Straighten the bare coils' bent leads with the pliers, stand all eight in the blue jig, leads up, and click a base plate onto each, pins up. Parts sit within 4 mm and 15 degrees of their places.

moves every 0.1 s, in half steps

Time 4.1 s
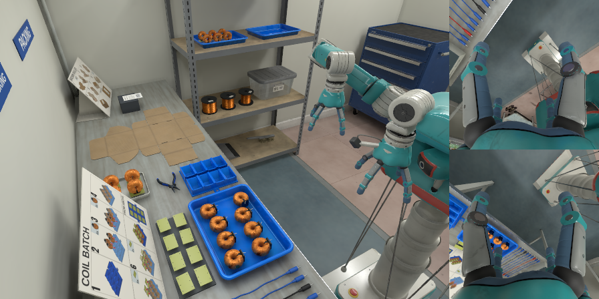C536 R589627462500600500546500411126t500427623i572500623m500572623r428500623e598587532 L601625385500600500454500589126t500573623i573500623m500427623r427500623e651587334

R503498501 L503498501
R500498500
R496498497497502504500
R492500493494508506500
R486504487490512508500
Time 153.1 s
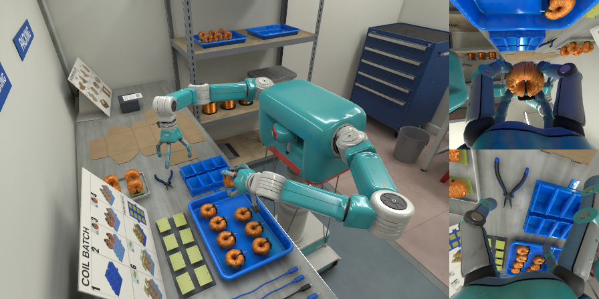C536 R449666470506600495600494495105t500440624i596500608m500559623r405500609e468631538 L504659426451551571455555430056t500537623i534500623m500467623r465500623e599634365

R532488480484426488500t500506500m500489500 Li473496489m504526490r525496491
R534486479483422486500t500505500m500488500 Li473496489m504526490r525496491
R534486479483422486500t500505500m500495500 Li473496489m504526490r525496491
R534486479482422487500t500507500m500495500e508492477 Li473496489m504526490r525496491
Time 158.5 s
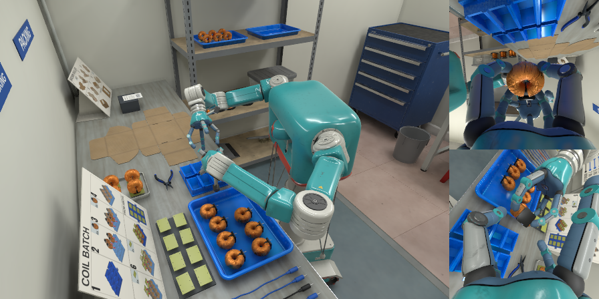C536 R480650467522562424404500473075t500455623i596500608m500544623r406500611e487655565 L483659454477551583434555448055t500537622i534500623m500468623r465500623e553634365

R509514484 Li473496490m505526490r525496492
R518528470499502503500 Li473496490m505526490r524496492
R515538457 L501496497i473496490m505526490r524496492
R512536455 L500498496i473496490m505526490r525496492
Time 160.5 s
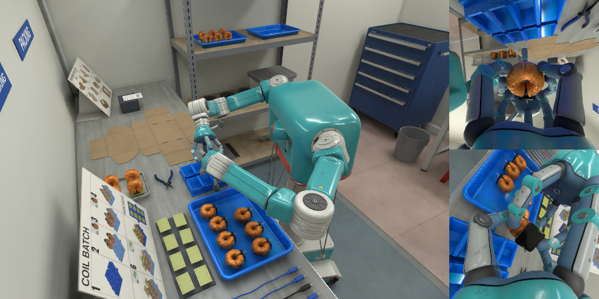C536 R483660456521561424404499473058t500464624i596500609m500535623r407500612e489659559 L483659454477550583434555448055t500537622i534500623m500468623r465500623e553634365

Rt500526490m500467485r503500503 Li473496490m505526490r524495492
Ri495500504r504500503 Li473496490m505526490r524495492
Rt500525490i495500504m500467485r504500503 Li472496490m505526490r524495492
Ri495500504 Li473495490m505526490r524495492
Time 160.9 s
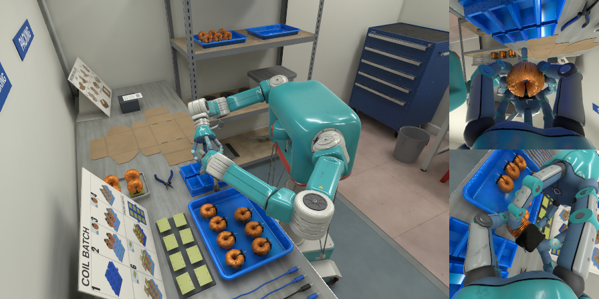C536 R484660456521561424404499473055t500466623i592500612m500534623r412500615e489660559 L483659454477550583434555449055t500537622i534500623m500468623r465500623e553635365

Ri495500504r504500503 Li473495490m505526490r524495492
Ri506500495r496500496 Li473495490m505526490r524495492
Rr496500496 Li473495490m505526490r524495492
Ri505500496 Li473495490m505526490r524495492
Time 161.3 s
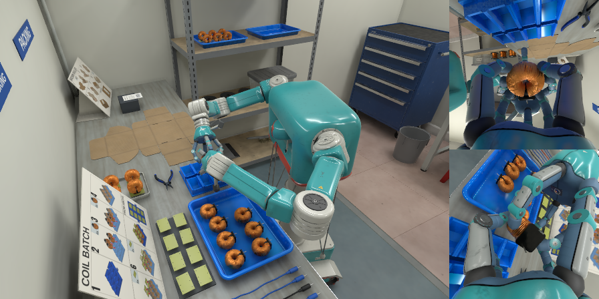C536 R484660456521561423404499473055t500466623i595500610m500534623r413500616e489660559 L483659454477550583434555449055t500537622i534500623m500468623r465500623e553635365

Ri504500496r495500496 Li473495490m505526490r524495492
Ri504500496 Li473495490m505526490r524495492
Ri503500497 Li473495490m505526490r524495492
Ri501500499r495500496 Li473495490m505526490r524495492
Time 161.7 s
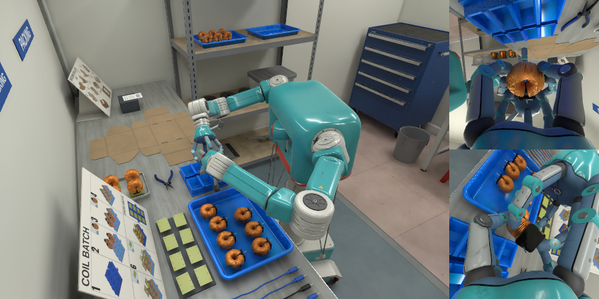C536 R484660456521561424404499473055t500466623i598500606m500534623r412500615e489660559 L483659454477550583434555448055t500537622i534500623m500468623r465500623e553635365

Li473495490m505526490r524495492
Li473495490m505526490r524495492
Li473495490m505526490r524495492
Li473495490m505526490r524495492
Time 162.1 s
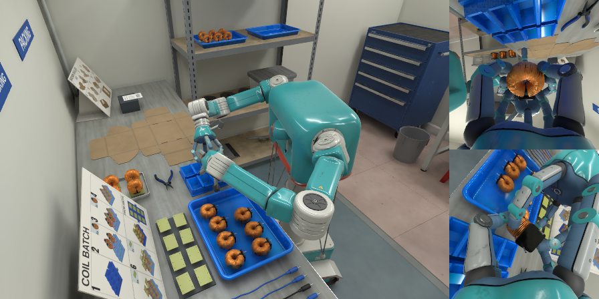C536 R484660456521561424404499473055t500466623i599500606m500534623r409500613e489659559 L483659454477550583434555448055t500537622i534500623m500468623r465500623e553634365

Li473495490m505526490r524495492
Li473495490m505526490r524495492
L503498501t500487496i481497494m503519494r517497495
Lt500496499i494499499m501506499r505499499
Lt500501500i501500500m500499500r499500500
Lt500502500i502500500m500498500r498500500
Lt500503500i503500500m500497500r497500500
Lt500503500i503500500m500497500r497500500
hold
Lt500501500i504500500m500495500
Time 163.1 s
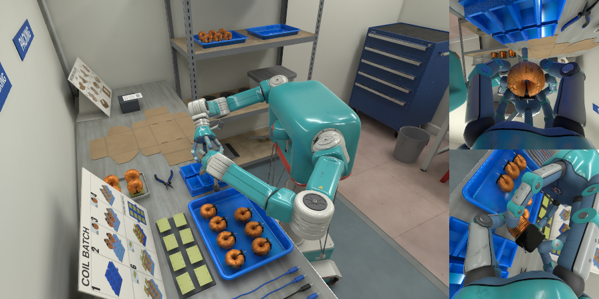C536 R483660456521561424404499473055t500466623i599500606m500535623r409500613e489660559 L483659454477550583434555449065t500542623i538500623m500463623r460500623e553635365

Lt500499500
Lt500499500r499500500
L503494496m500498500
L508482477
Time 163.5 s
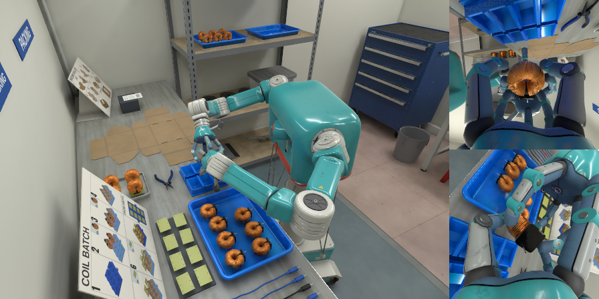C536 R483660456521561424404499473055t500466623i599500606m500535623r409500613e489660559 L484659453477550583434555449068t500541623i541500623m500460623r459500623e553634365

R502496504500502500500 L515474457496504502500
R496504518502508499500 L526480444487516505500
R485510531505516497500 L534496445476530511500
R475508537512532493500 L536512457469540515500
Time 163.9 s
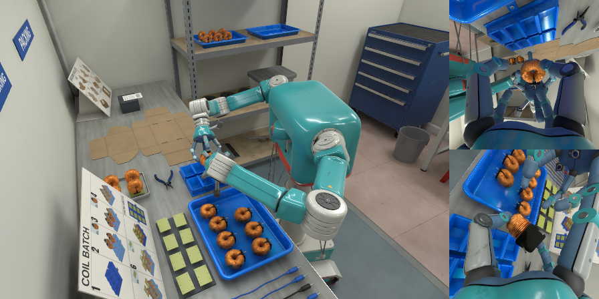C536 R481662460515563424402502482055t500466623i599500606m500535623r409500613e489661562 L489657442486559579424545453068t500541623i541500623m500459623r459500623e559632362

R468502534517544493500 L533522465466544517500
R467500532518550492500 L535526472463544516500
R468500534520552491500e493478513 L533526473463544516500
R467500532520552491500 L533526473463544516500
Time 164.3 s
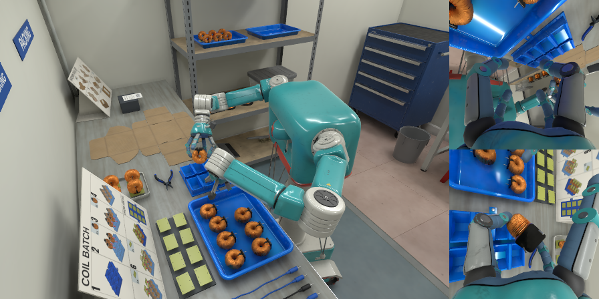C536 R473664467492573433402508520055t500466623i599500606m500535623r409500613e487656567 L496663435501578563407524472068t500541623i541500623m500459623r459500623e557630363

R467500532520550491500 L536526473463544516500
R466502533519550489500 L536528473465542515500
R466502533519552489500 L536528473465542515500
R466502530520552491500 L536528473465544515500
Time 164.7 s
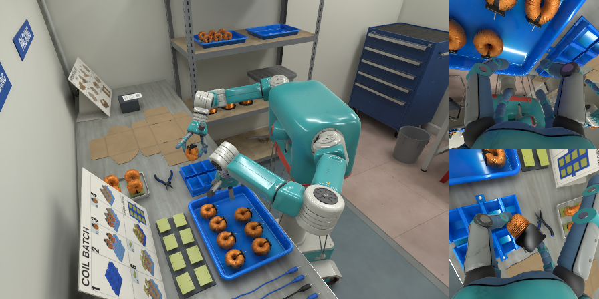C536 R465665474475583451418509556055t500466623i599500606m500535623r408500613e486650567 L504670429508592538400509499068t500541623i541500623m500459623r459500623e557629364

R466500530520552491500 L536526473464544518500
R470504528518550492500 L536526473466544517500
R472508524518548492500 L534526474467540514500
R482518517517540493500 L530522479470534512500
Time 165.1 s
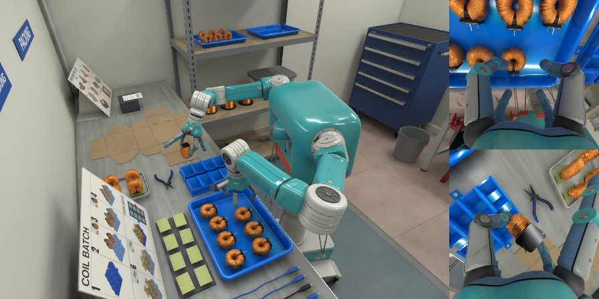C536 R458667480467590471440504580055t500466623i599500606m500535623r408500613e486644562 L510676423505599514403501525068t500541623i541500623m500459623r459500623e558628363

R491522509513532495500 L524516485476528511500
R498522505507522496500 L518510488483522507500
R501514502504514498500 L512506493491514505500
Re502510492 L507502496
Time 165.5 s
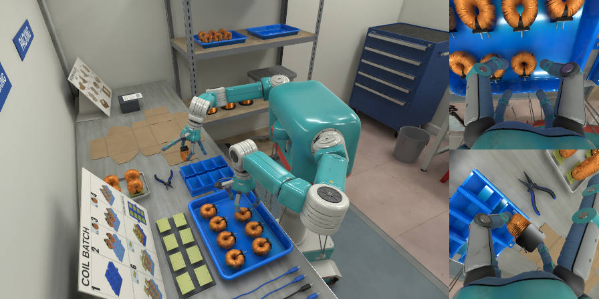C536 R456673481466593484456500590055t500466623i599500606m500535623r408500613e487644558 L513680420500600501409500541068t500541623i541500623m500459623r459500623e559627363

R504498498502502499500 L504500500498500501500
R503496501
L501496502
hold
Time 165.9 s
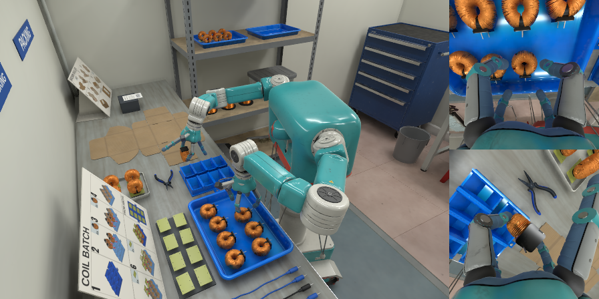C536 R456673481467593484457500590055t500466623i599500606m500535623r408500613e487645557 L514680420500600500409500541068t500541623i541500623m500459623r459500623e559627363

hold
hold
hold
hold
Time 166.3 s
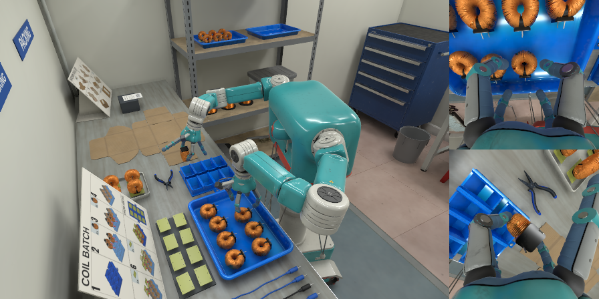C536 R456673481467593484457500590055t500466623i599500606m500535623r408500613e487645557 L513680420500600500409500541068t500541623i541500623m500459623r459500623e559627363

R503492501
hold
hold
hold
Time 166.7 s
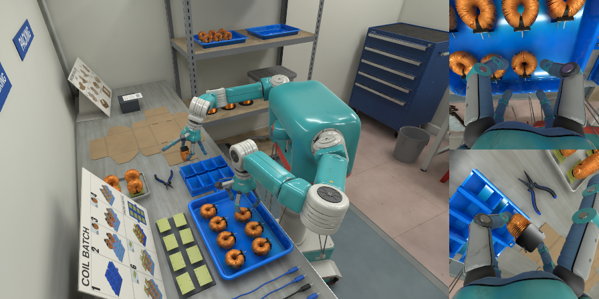C536 R457673481467593484457500590055t500466623i599500606m500535623r408500613e487645557 L513680420500600500409500541068t500541623i541500623m500459623r459500623e559627363

R505512497499500503500 L503514501
R506532494 L503532501500498500500
R508548493 L503546501e496518500
R508552493498498501500 L503552501500498500500e496516500
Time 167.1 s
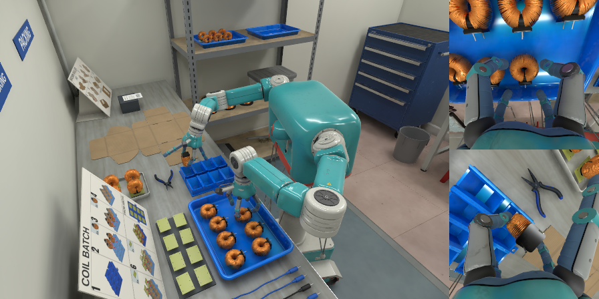C536 R457681480466593484457500590055t500466623i599500606m500535623r408500613e487649558 L514687420500600500408500540068t500541623i541500623m500459623r459500623e559630363

R507548496 L503548501500498500500e496520497
R504538498 L503538501
R503524501 L503526501
R504518503 L503516501
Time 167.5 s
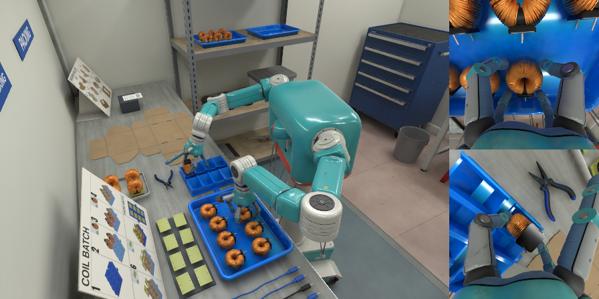C536 R458689480466592483456500590055t500466623i599500606m500535623r408500612e488654558 L514696420500600500408500539068t500541623i541500623m500459623r459500623e558634363

R501504502
L502500499
L502498499
Rr496500496
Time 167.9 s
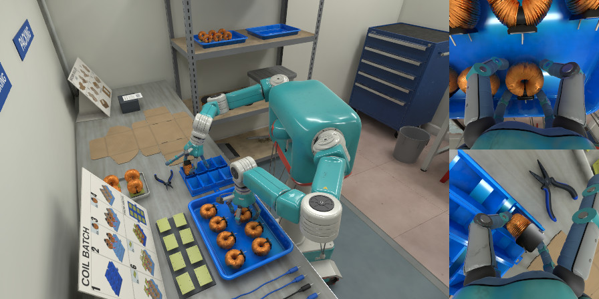C536 R458690480466592483456500590055t500466623i599500606m500535623r407500612e488654559 L514696420500600500408500539068t500541623i541500623m500459623r459500623e558634363

R502496499 Lt500496500i496500500m500504500r504500500
R502498499r496500496 Li495500500m500505500r505500500
R503500501r496500496 Lt500496500i495500500
R503502501r496500496 Lt500501500i495500500m500505500r505500500
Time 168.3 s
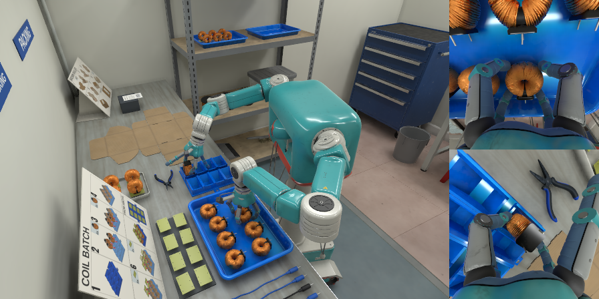C536 R458691480466592483456500590055t500466623i599500606m500535623r406500611e488655559 L514696420500600500408500539061t500538623i537500623m500463623r463500623e558634363

R501502502r496500496 Li499500500m500505500r505500500
R500502500 Lm500505500r500500501
R500502500 Lt500495500i493500499m500506499r506500499
R503502501 Lt500487498i482500495m500516495r516500495
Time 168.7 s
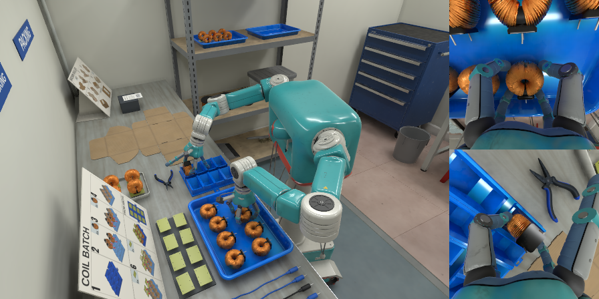C536 R458691480466592483456500590055t500466623i599500606m500535623r405500609e488655559 L514696420500600500408500539058t500538623i536500623m500466623r465500623e558634363

R503504501 Lt500481495i473500490m500525490r526500490
R502506499 Lt500481494i472500489m500526489r527500489
R502496499 Li473500490r526500490
Rr496500496 Lm500525490
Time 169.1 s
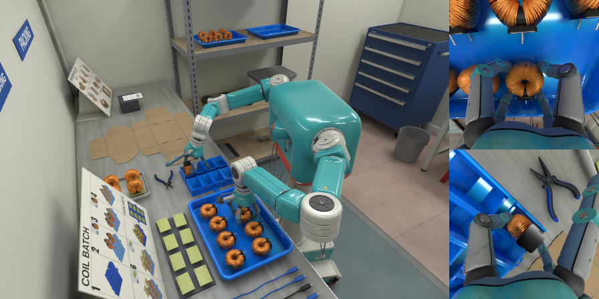C536 R458692480466593483456500590055t500467623i599500606m500535623r404500609e488655559 L514696420500600500408500539056t500536623i535500623m500467622r466500623e558634363

hold
hold
Rr496500496
Rr496500496
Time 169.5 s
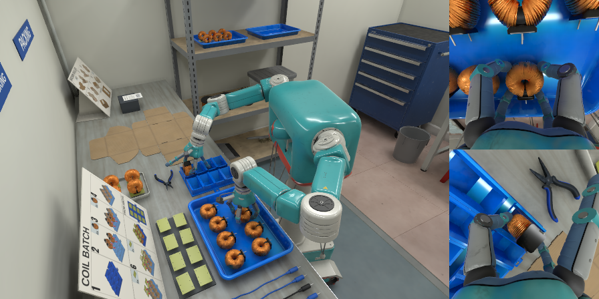C536 R458692480466592483456500590055t500467623i599500606m500535623r402500606e488655559 L514696420500600500408500539056t500536623i535500623m500467622r466500623e558634363

Rt500518494m500473491r497500497
R504496498t500506498m500490498r501500501
Rt500499500m500501500
Rt500498500m500501500
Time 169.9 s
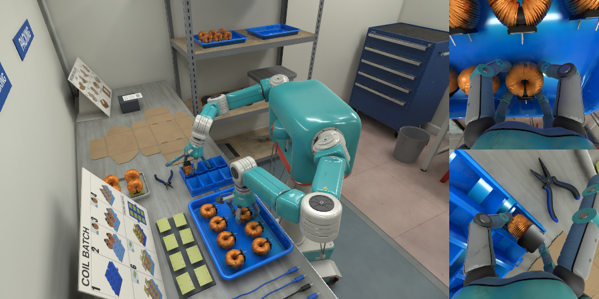C536 R458692480466592483456500590059t500466623i599500606m500538623r401500606e488655559 L514696420500600500408500539056t500536623i535500623m500467622r466500623e558634363

Rt500496500m500502500
Rt500495500m500502500r501500501
Rt500492501i499500501m500507500r501500501
Rt500493501i498500502m500507500r502500502
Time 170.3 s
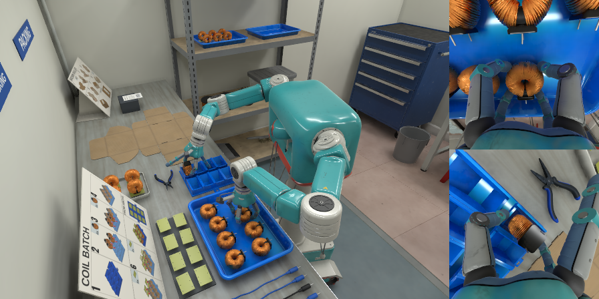C536 R458692480466592483456500590070t500459623i598500606m500542623r402500607e488655559 L514696420500600500408500539056t500536623i535500623m500467622r466500623e558634363

Rt500495500m500504500
hold
L502492499
L502472499i473499490r525499491
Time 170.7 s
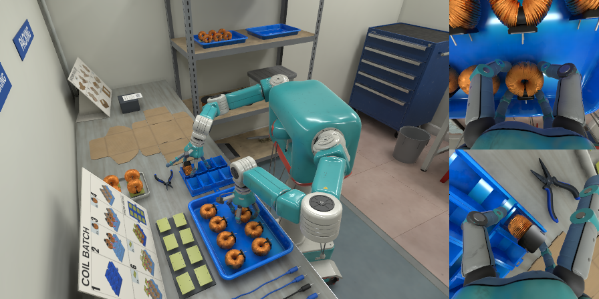C536 R458692480466592483456500590076t500456623i597500608m500545623r404500608e488655559 L514696419500600500408500539056t500536623i535500623m500467622r466500623e558634363

R501494502 L499446503500498500500i473499490r525499491
R501474502 L495422507505492497500i473499490r525499491
R503450501498498501500 L487410514512484493500i473499490r525499491
R510428497495490503500 L479428523522472490500i473499490m500525491r525499491
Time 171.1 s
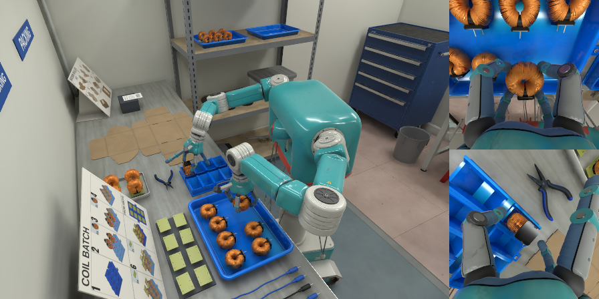C536 R458685480466592482455501589076t500456623i597500608m500545623r404500608e488653559 L512680422503600507405501531056t500536623i535500623m500467622r466500623e558629363

R516418496491478505500 L470456533529462486500i473499490r525499491
R524428494488464507500 L467472535532458484500i473498490r525498491
R527446492483456507500 L465474535534456483500i473498490r525498491
R529456491482452508500 L467472536534456483500i473498490r525498491
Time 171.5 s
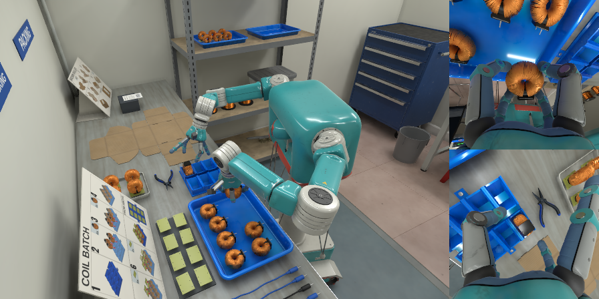C536 R463671478469588463432507573076t500456623i597500608m500545623r404500608e486648564 L504674430509594533400509501056t500536623i535500623m500467622r466500623e554630365

R529456491482450508500e500514532 L467472535532458484500i473498490r525498491
R531456490480448509500 L467474535532458484500i473498490r525498491
R531456490480450509500 L467474536532458484500i473498490r525498491
R531456490482450508500 L469474535532456484500t500481494i473498490r525498491
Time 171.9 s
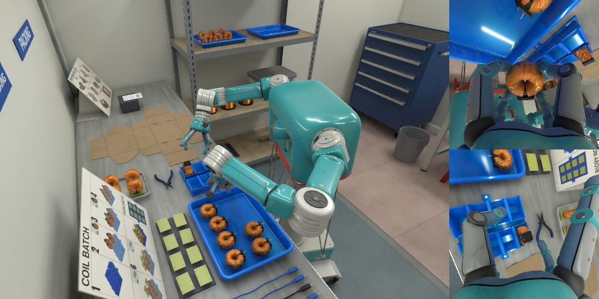C536 R469662475481579442410510542076t500456623i597500608m500545623r404500608e486650571 L497669438506582557406524474056t500536623i535500623m500467622r466500623e552632365

R529456491482450508500 L469472535532456484500i473498490r525498491
R529456491482450508500 L469474535533456486500i473498490r525498491e504506498
R528458489480450509500 L467474536533458486500i473498490r525498491
R528462485481452511500 L469474535532458484500i473498490r525498491
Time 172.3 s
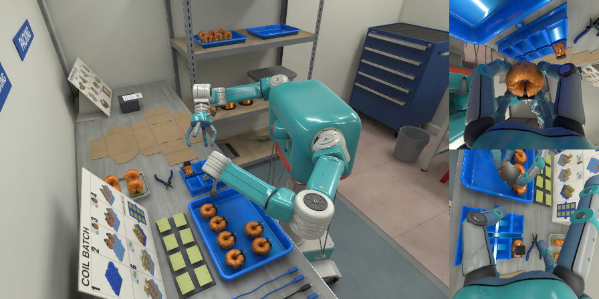C536 R476654473501569428400507505076t500456623i597500608m500545623r404500608e487652573 L489664446493566575422543455056t500536623i535500623m500467622r466500623e553634365

R526472481484454509500 L471474534531460485500i473498490r525498491
R521482477486460508500 L477478529527464487500i473498490r525498491
R518492474487468505500 L483482523522472490500i473498490r525498491
R512496480490478503500 L489486517515480494500i473498490r525498491
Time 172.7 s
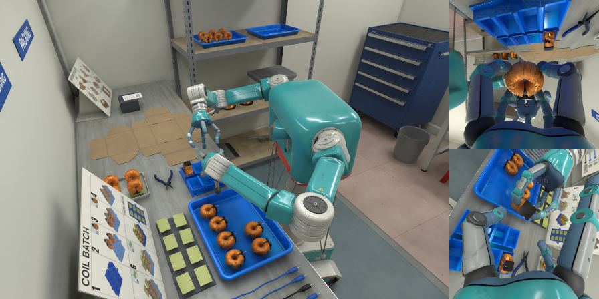C536 R480651467518562424403501478076t500456623i597500608m500545623r404500608e487654568 L484660452479552583439559447056t500536623i535500623m500467622r466500623e553636365

R507498487495486503500 L492488511509488495500i473498490r525498491
R503498494 L498492505504494498500i473498490r525497491
R504498498 Li473497490r525497491
Li473497490r525497491
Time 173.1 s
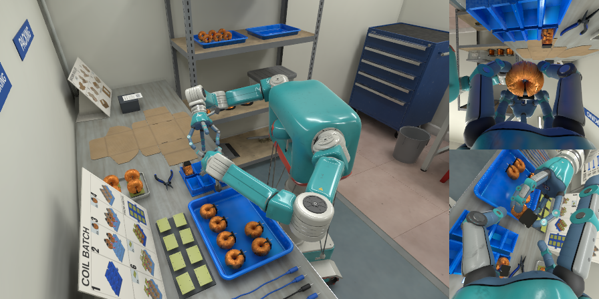C536 R481651466521561424404500473076t500456623i597500608m500545623r404500608e487654566 L483659453477550583442561447056t500536623i535500623m500467622r466500623e553636365

Li473497490r525497491
Li473497490r525497492
Li473497490r525497492
Li473497490r525497492
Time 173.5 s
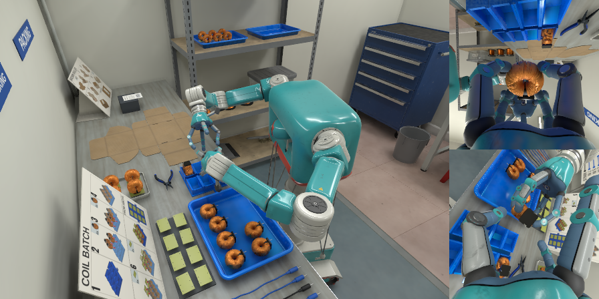C536 R481651466521561424404500474076t500456623i597500608m500545623r404500608e487654567 L483659453477550583442561447056t500536623i535500623m500467622r466500623e553636365

Li473497490r525497491
Li473497490r525497491
R503496501500498500500 Li473497490r525497491
Li473497490r525497491
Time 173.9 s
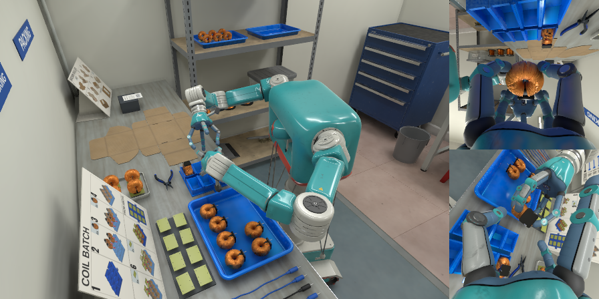C536 R480651466522561424404500473076t500456623i597500608m500545623r404500608e487654566 L483659453477550583442561447056t500536623i535500623m500467622r466500623e553636365

Li473497490r525497491
Li473497490r525497491
Li473497490r525497491
R502498499 Li473497490r525497491
Li473497490r525497491
Li473497490r525497491
R503498501 Lt500481493i473497490r525496491
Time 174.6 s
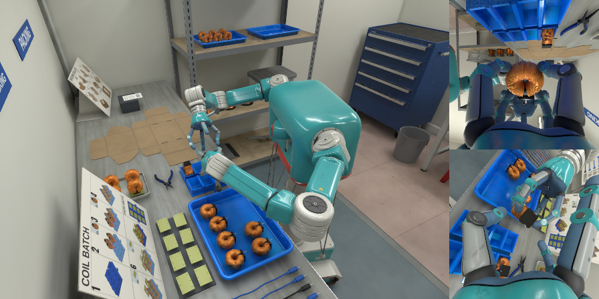C536 R481651466522561424404500473076t500456623i597500608m500545623r404500608e487654566 L483659453477550583442561447056t500536623i535500623m500467622r466500623e553636365

Li473496490r525496491
Li473496490r525496491
R504504491 Li473496490r525496491
R507518476 Li473496490r525496491
R510530460502500499500 Li473496490r525496491
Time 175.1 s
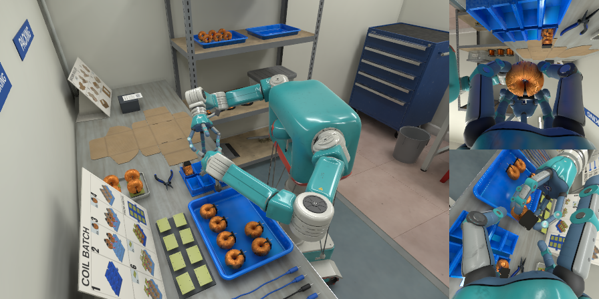C536 R481653464522561424404500473076t500456623i597500608m500545623r404500608e488655565 L483659453477550583442561447056t500536622i535500623m500467623r466500623e553636365

R512534455 Li473496490r525496491
R511528462 Li473496490r525496491
R509520475500500500500 Li473496490r525496491
R508510486 Lt500481494i473496490r525496491
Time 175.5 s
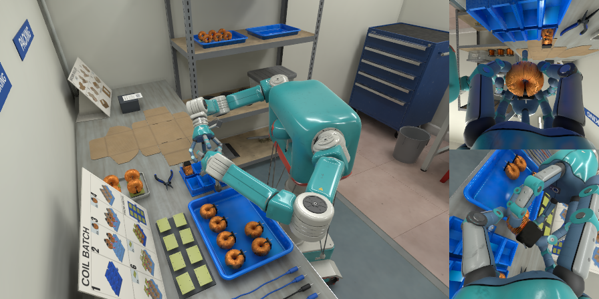C536 R483659456522561424404501473076t500456623i597500608m500545623r404500608e489657559 L483659453477550583442561447056t500536622i535500623m500467623r466500623e553636365

R504502495 Li473496490r525496491
R502498499 Li473496490r525496491
Li473496490r525496491
Li473496490r525496491
Rt500505500m500495500 Li473496490r525496491
Li473496490r525496491
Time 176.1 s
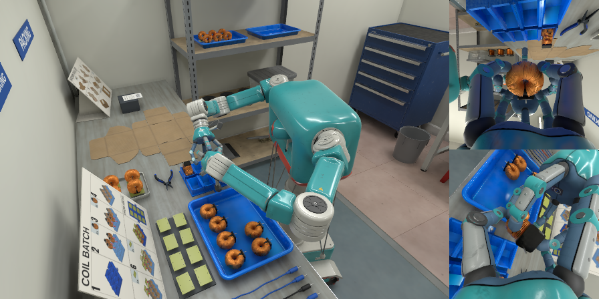C536 R483660455522561424404501473074t500456623i597500608m500544623r404500608e489658558 L483659453477550583442561447056t500536622i535500623m500467623r466500623e553636365

Rt500505500m500495500 Li473496490r525496491
Rt500505500m500495500 Li473496490r525496491
Rt500505500m500495500 Li473496490r525496491
Rt500505500m500495500 Li473496490r525496491
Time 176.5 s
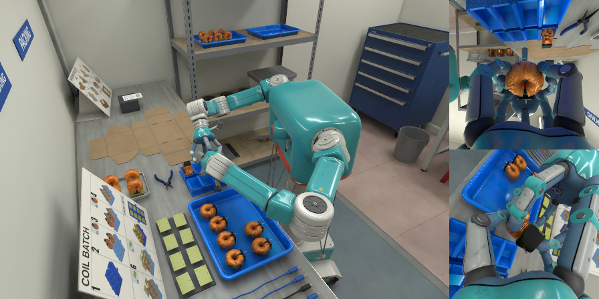C536 R483660455522561424404501473062t500462623i597500608m500538623r404500608e489658558 L483659453477550583442561447056t500536622i535500623m500467623r466500623e553636365

Rt500499500m500495500 Li473496490r525496491
Rm500495500 Li473496490r525496491
Rt500502500m500498500 Li473496490r525496491
Rt500512497i498500502m500487496r502500501 Li473496490r525496491
Rt500522494i495500504m500476491r504500503 Li473496490r525496491
Rt500526490m500468485r505500504 Li473496490r525496491
